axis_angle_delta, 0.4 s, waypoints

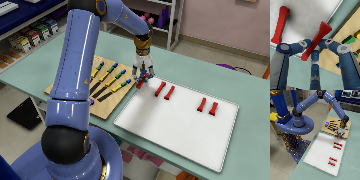R 572 50 55, 0 0 -100, -1 100 0, 18, tips 0 -17 147, 13 9 146, -15 9 146. Base. Camera -113 -287 741, 62 34 -71, 48 -88 -1

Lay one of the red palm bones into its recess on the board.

position: -7.7 14.4 0.7; rotation: 0.01 0.04 1.00 5.2; gripper: 0.3; thumb: 0.0 0.4 -0.1; index: 0.0 -0.3 -0.1; middle: 0.1 -0.3 -0.1
base: 0.0 0.0 0.0
